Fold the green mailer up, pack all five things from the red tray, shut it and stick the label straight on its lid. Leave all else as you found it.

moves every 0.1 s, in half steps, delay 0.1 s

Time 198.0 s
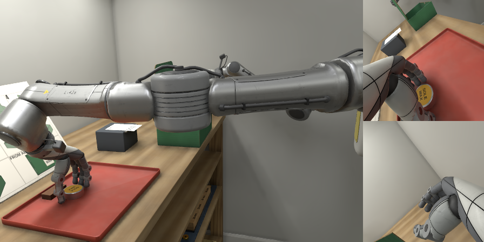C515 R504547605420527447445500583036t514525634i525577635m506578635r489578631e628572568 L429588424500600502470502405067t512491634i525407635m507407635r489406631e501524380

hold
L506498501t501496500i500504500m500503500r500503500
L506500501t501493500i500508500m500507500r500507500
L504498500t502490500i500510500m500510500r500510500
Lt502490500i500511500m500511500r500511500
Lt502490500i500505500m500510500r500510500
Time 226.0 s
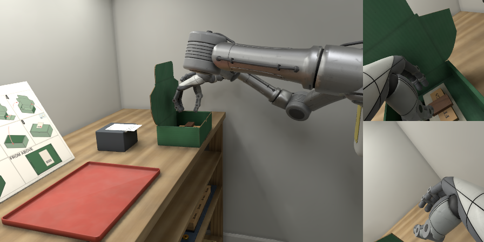C515 R505547606420526447445500583036t514525634i525577635m506578635r489578631e628573569 L504563545493599513595510472041t514479634i525421636m507421635r489421632e512507442

L492494385566518519500
L493506383566518519500e445580322
Re497492496 L496510386566518519500e468598324
L495510388567516517500e492614325
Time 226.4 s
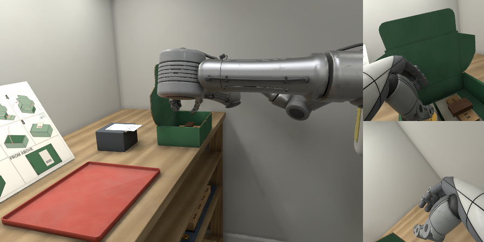C515 R504546606420527447445500583036t514525634i525577635m506578635r489578631e628572568 L502561525484583554589536472041t514478634i525421636m507421635r489420632e501517413

L483506389568506511500e512610339
L471496392567494500500e529608358
L457480410559478480500e539610399
L446468429549466464500e539606443
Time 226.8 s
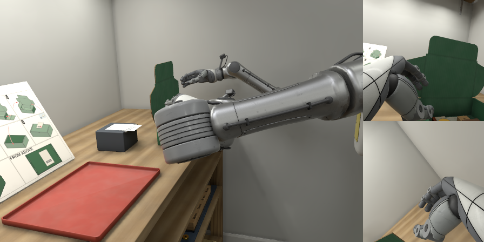C515 R504547606420527447445500583036t514525634i525577635m506578635r489578631e628572568 L497559504480548585587549493041t514478634i525421636m507421635r489420632e502539379

L443460443542460456500e537600480
R501500498 L441460449538458454500e536600504
R494498479 L438464463534460459500e530590530
R486496460499498502500 L440470482527466467500e524578552
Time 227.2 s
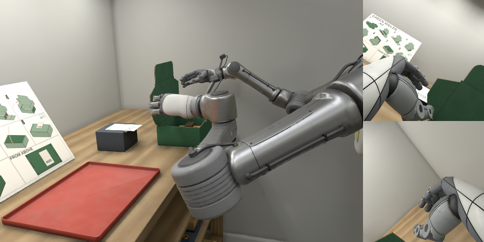C515 R504547605420526447445500583036t514525634i525577635m506578635r489578631e628572568 L484550492468530590594516529041t514478634i525421636m507421635r489420632e510559371

R484498456 L448482506517478479500e517560560
R485498462500498500500 L461494521e515544556
R493498474500498500500 L480498517e509526536
L495500506
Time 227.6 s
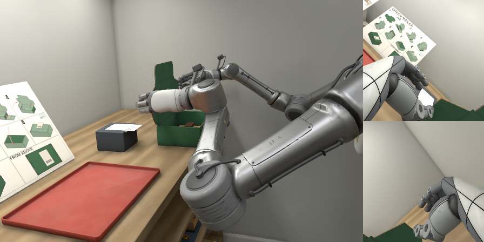C515 R500547597420526446444500583036t514525634i525577635m506578635r489578631e625575565 L473546494461527588591500541041t514478634i525421636m507421635r489420632e514571381

hold
hold
hold
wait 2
R501496498 L501500498
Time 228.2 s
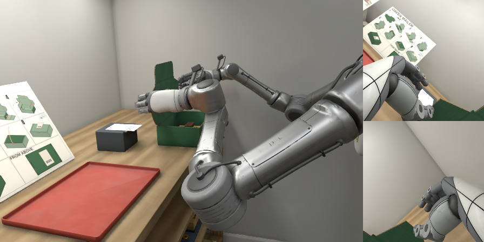C515 R500546596420526445444500583036t514525634i525577635m506578635r489578631e625575565 L473546494460526588591501541041t514478634i525421636m507421635r489420632e514573383

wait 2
L501498498
hold
R496498489t501503500i500497500m500497500r500497500 L501498507t500497501i500504500m500503500r500504500
R491498473t501504500i500495500m500496500r500496500 L501498525501498498500t501496501i500506500m500505500r500506500
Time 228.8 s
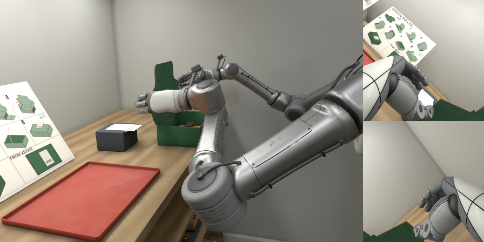C515 R500546596420526445444500583036t514525634i525577635m506578635r489578631e625575565 L473547494460526588591500541041t514478634i525421636m507421635r489420632e515573383

R486498460m500496500r500496500 L502498537t501495500i500506500r500506500
R484498454t500502500i500499500m501500500r500497500 L507498544t500498500i500501500m500501500e497500547
R485498457t501508498i499496499m500498499 L509498540t500495499i499503499m500501500e496498545
R489498459t500499500i500499500m500501500 L509498536t500499500i500501500e498498539
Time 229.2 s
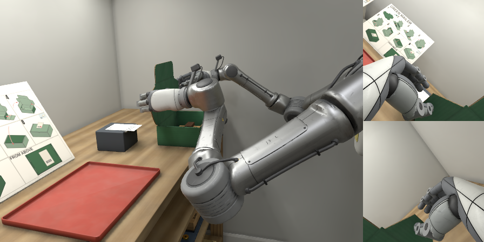C515 R497546589420526446444500583028t515529634i525573635m506574635r489573631e623577562 L473547501459526588591500542031t515474634i525427636m507425635r489427632e514573391

R494498471t500504499i500497499m500498500 L508498524i500501500e499500529
Rt499497501i500501501m500500501 L506496510t500496499i500503499m500501499
R500498496t500499500m500501500 Lt500499500i499500500m500501500
R501496498t499497501m500499501 Lt500498500i500501500
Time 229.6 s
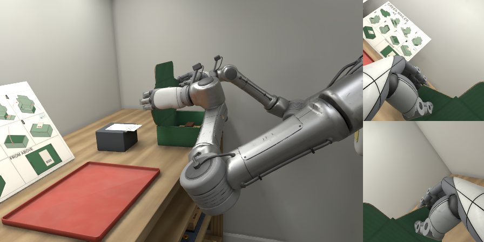C515 R495547584420526445444500583023t516532633i525570635m506573635r489573631e621580559 L474547507459526588591500542028t515472634i525429635m507426635r489427632e514573396

Rm500499500 L501498498t500495499i500502500m500501500
Lt501490498i500505499m500503499
Rt500502500i500497500m500498500r500499500 Lt500501500i500500501m500501500r500503500
Rt501505500i500494500m500495500r500495500 Lt500501502i500502501m500504501r500506500
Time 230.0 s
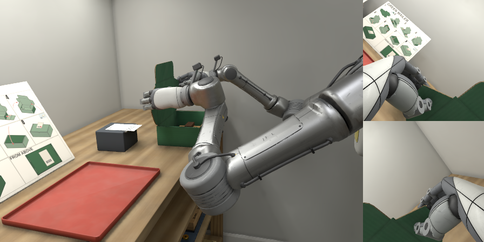C515 R495546584420526445444500583027t515529634i524572636m506572635r489573631e621579559 L474547507459526588591500542017t516464633i524432635m507428634r489427632e514573396

Rt501505500i500494500 Lt500501502i500503501r500506500
Rt501504500i500493500m500495500r500495500 Li500506499m500505500r500506500
Rt501504500i500493500m500495500r500501500 Lt501494500i500507500m500506500r500506499
Rt501504500i500493499m500495500 Lt501494500i500506500m500506500r500506499
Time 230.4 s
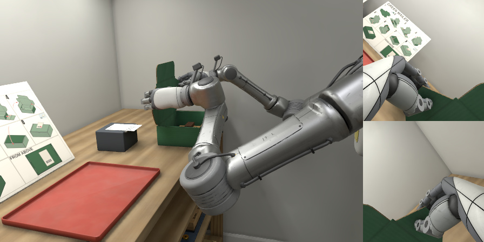C515 R495546584420526445444500583014t516534634i524564636m506566635r489568631e621579559 L474547507459526588591500542015t516465635i525436635m507433635r489434632e514573396

Rt501504500i500493499m500495500 Lt501497500i500505500m500505500r500501500
Rt501504500i500499500m500495500 Lt500500499i500506499m500506499
Rt500499500m500495500 Lm500506500
Rt500499500m500495500 Li500501500m500505500
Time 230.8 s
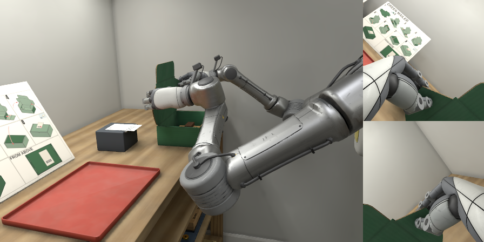C515 R495546584420526445443500582006t516537635i525560636m506560636r489570631e621579559 L474547507459526588591500542006t516464635i525443636m507440635r489436632e514573396

Rt501507498i499494498m500499499r500499500 Lt501494498i500502499m500500499r500502499
Rt502519494i498489496m500497497r500498499 Lt502483495i498507497m499502498r500503499
Rt503528489i498485494m500494496r500496499 Lt503473490i497513494m499505496r500504498
Rt503528488i498486494m499492496 Lt503473489i497513494m499507496r500504498
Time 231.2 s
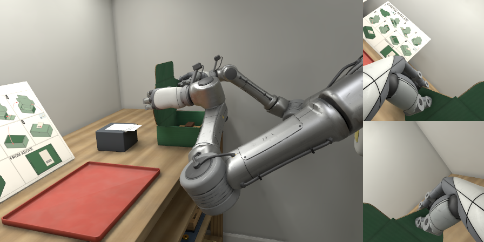C515 R495546583420526445443500582001t517540634i524556635m507558635r489568631e621579559 L474547507460526588591500542000t517460633i524445634m506442635r489438631e514573396

Rt503526488m499492496 Lt502475489i498513494m500507496
Rt502526489r500498500 Lt502476490
Rt502525489 Lt502476490
Rt502525489 Lt502476490
Rt502525489r500498500 Lt502476490
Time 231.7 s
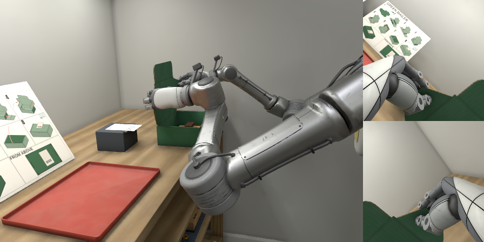C515 R495546583421526445443501582000t517541634i526556635m506558635r489565630e621579559 L474547507460526588591500542000t517459633i526446634m507443634r488439630e514573396

R504498500t502525489 L504498497499498502500t502476490
R514498494502508501500t502525489 L515498496499490502500t501476490
R525498486502516501500t502525489r500498500 L528498498500484500500t501476490e519526543
R532500476499522502500t502525489 L538500503502478501500t501476490m499507497e535542564
R535502466499524502500t502525489r500497499 L547502509502474501500t501476490e545548580
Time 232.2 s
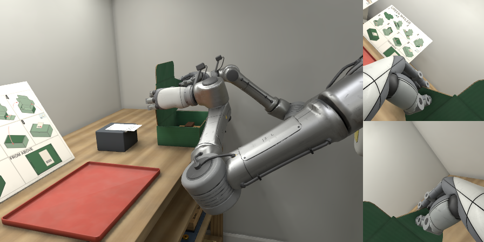C515 R498546582418526450448500585000t517542633i526555635m506558635r489564631e622583557 L477547507455526585588500547000t517459633i526446634m507443634r488438631e515575400

R534504459499526502500t502524490m500491496r500497499 L550504516502474501500t501477490i496513494e553546588
R527506455498526504500t501522490i496486493r500497499 L547506523504474502500t501478491e556540590
R518508453497524505500t501522490 L540508527503474504500t501478491e558534586
R515510452498524504500t501522490e490538435 L537510529503474504500t501478491e559528585
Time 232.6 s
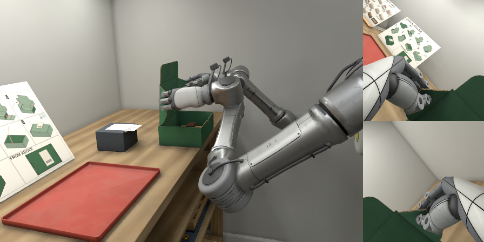C515 R505547577409525466465500594000t517544633i526556635m507558635r489561630e622594544 L486548508439524576578500563000t517458633i526445635m506443634r489440630e526585417

R511512450498524504500t501522490m499493496r500499500e499530448 L535512533503476504500t501477490i495514493m500505497e560520578
R509516449500522504500t501523490e505526458 L536516536503478504500t501477490m500504498
R515524456499514506500t501523490i495485494e522526473 L537526525503484504500t501477490i497514494
R519532465499506506500t501522490i495483493e538526490 L536532513503492504500t500478491i499518492m499507497
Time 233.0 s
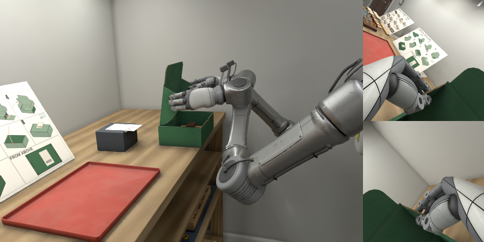C515 R509549569403521485485500599000t517543633i527558635m507559635r489560630e621601533 L493549513425520563564500576000t517458633i522442635m507442634r489441629e537589432

R520538472499500506500t501521491m499490496r500499500e550524502 L533540505505498504500t500480492i499518493m499510496
R519542480499498506500t501520491m499489495e555520507 L529544501505502504500t499480492i500521491m499511495e536536486
R517546484498496508500t501520492e555518505 L526546497505504504500t499481492i503520492e547544481
R516548486498494508500t501521491i493480491r500499500e550522493 L521546494505502507500t498481492
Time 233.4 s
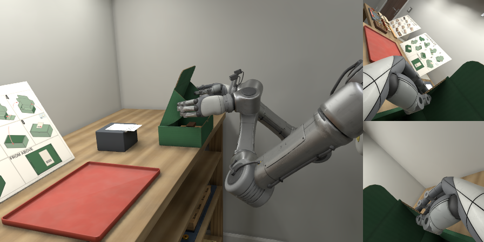C515 R515555566401514491491500600000t518544633i528560636m506560636r489559630e631606531 L500556513421514559560500580001t517457633i519440636m506440636r489441629e544594433

R512548488498494508500t501521491e539524479 L516546495505502507500t498481492
R508542488499496506500t501522490e530520475 L513540495506504505500t497481492i501521491
R503526490t501522490i492480491r500499500 L508524497t497481492i501522490
R500510491500496500500t502522490 Lt497481492i498519492
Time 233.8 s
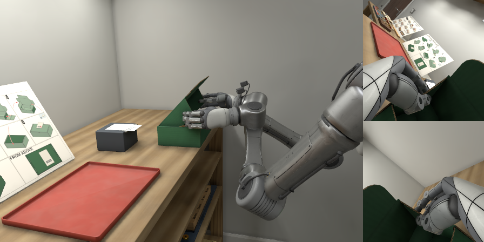C515 R519564565401507490490500600000t517543633i529559635m506559635r489558630e640611526 L504564511419507559559500581000t517457633i523441636m506441635r489441629e549600428

Rt502522491 Lt497480492i496516493
Rt502522491r500499500 Lt497480492i499520491
Rt502522491 Lt496480492
Rt501517494i495485494m500493497 Lt496480492
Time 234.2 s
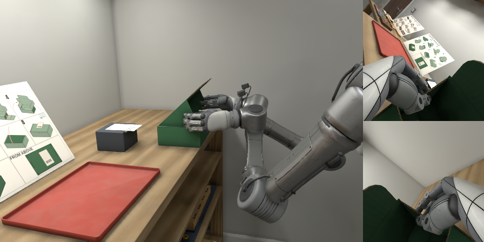C515 R520565565401506490490500599000t517543633i527559636m506559635r489557630e641612526 L504565511420507559559500581000t517458633i522442636m506442635r489441629e550601428

Rt500506498i498495498m500498499 Lt496480491i501521490
R499502493t500499500i501500500m500501500r500501500 Lt495480491
R501502494i501500500r500502500 Lt495480492i500520491
R506502496t500499500i500499500m500501500r500502500 Lt495480492i497517492m500508496
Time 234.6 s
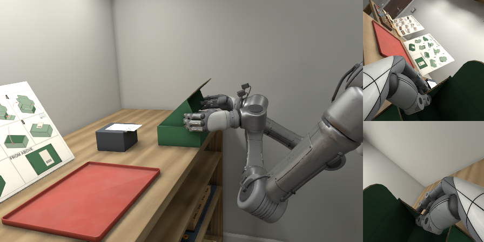C515 R520565565401506489489500599002t517542634i527561636m506560635r489557630e641612526 L504566511420507559559500581000t517458633i524443635m506442635r489441629e550601428

R525498499i499498499m500501500r500502500 L503498504t495479491i496515493
R547494499503498499500t500498499i499500498m500503499r500504500 Lt495479491
R562484492518502500500t499493500i499505498m500507500r500507501 Lt494479491m499507496
R563470484536504500500t498489500i499511498m500512499r500511501e555506507 Lt495479491i494513494
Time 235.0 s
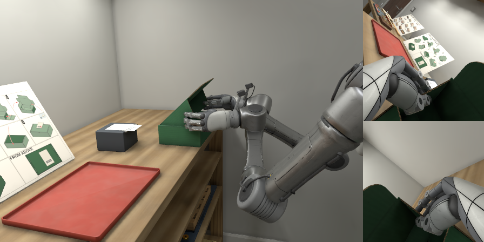C515 R525565565401507489489499599006t517540634i527563636m506562635r489560630e646613527 L504565511420507560560500580000t517459633i528444635m507443634r489441629e550601428

R560460474555506498500t498488501i498512499m501513500r500511501e553504506 Lt495479491i493512495m499506497
R554454467565508499500t498488500i499510500m501511500r500511500e547504503 Lt495479491i494513494
R550450462570508499500t498489500i499509501m500509501r500512500e544502506 Lt495479492i496516493
R544448461570506494500t498489500i500509501m500509500r500512500e541492525 Lt494479491i497517492
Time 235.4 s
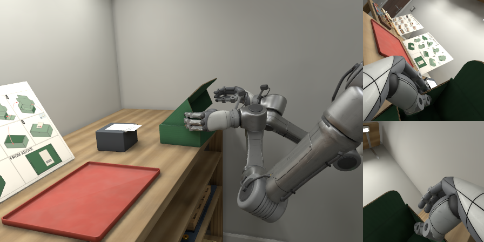C515 R538557561401511497493465593033t515527634i525576634m506576635r489574631e658614528 L504565512420507560560500580000t517459633i524444635m506443634r489441629e550601428

R522442469565498481500r500509500e533454592 Lt494479491
R496438476556490467500i500504500m500504500e515404661 Lt494478491i500517492
R467436486543484452500e484350701 Lt494478491i497515493
R447438494532482440500e453304700 Lt494478491i498516493
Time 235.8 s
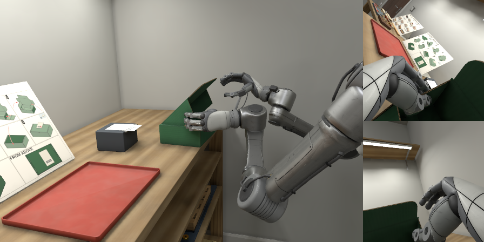C515 R543546554403524504485428567052t513516634i525585635m506585635r489586631e665604546 L504565512420507560560500580000t517459633i523445635m506444634r489441629e550601428

R439440497526480433500e438278668 Lt493478491i500518491
R437440496526480433500e430272624 Lt493478491
R439438497526482433500 Lt493478491i496514493
R437438496524482434500 Lt493477490i496513494
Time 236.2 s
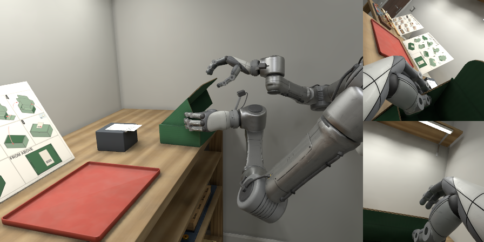C515 R531536554423564501444431547054t513516634i525586635m506586635r489586631e652562581 L504566512420507560560500580000t517459633i525446635m506444634r489441629e550601427

R435446483524482434500 Lt493477490i497514493
R433456465523484440500t501504500 Lt492478490i498517492
R442484440515488461500t501505500 Lt492478491i498517492
R457514423506494483500t501506500 Lt492478491m500505498
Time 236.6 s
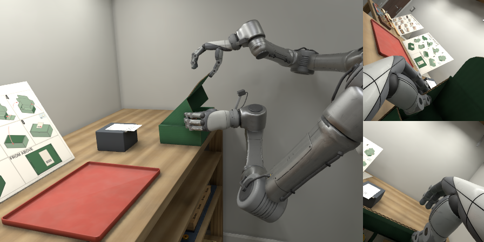C515 R518528551460591507413459528058t512512634i525586635m506586635r489586631e631524584 L504565512420507560560500580000t517459633i524444635m506445634r489441629e550601428

R474526434t501507500 Lt492477491i496516493m500503499
R484520452t501508500 Lt492477490i498518491m500504498
R492512471500500500500 Lt492477491i500519491
Rt501507499 Lt492477491i498518492
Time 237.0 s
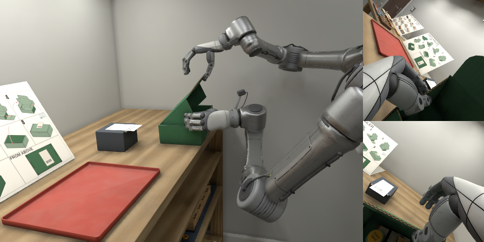C515 R512532539467594509409466525056t513514634i525586635m506586635r489586631e618524579 L504565512420507560560500580000t517460633i522444635m506445634r489441629e550601428

R498496495 Lt492477490i496515493
Rt501507499 Lt492477490
R501498498 Lt492477490m500503499
R513506506500496500500 Lt492477491i499519491
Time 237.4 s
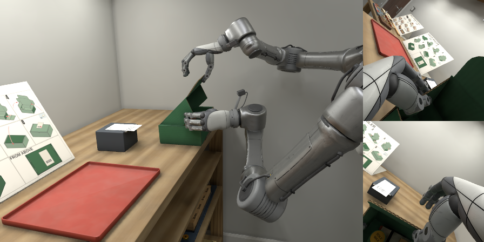C515 R512533537467594509409466525054t513515634i525586635m506586635r489586631e617524579 L504565512420507560560500580000t517460633i521444635m506445634r489441629e550601428

R522516513500494500500t501506500 Lt492477490i500519490
R529526510 Lt492477490i499518491
R529534501499498502500e531522513 Lt492476490i497513494
R521544494500498500500 Lt492476490i497512495e502502496
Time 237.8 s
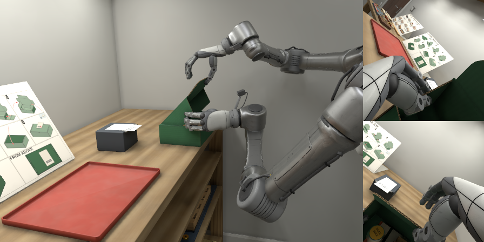C515 R516536539467594508409466522051t513519634i525586635m506586635r489586631e623527581 L504565512420507560560500580000t517460634i525446634m506445634r489441629e550601428

R513546497t500497500 Lt492476489i497512494
R504542495t499495500 Lt492476490
R500540496 Lt492476490i496512495
R499520497 Lt492476490i496512495
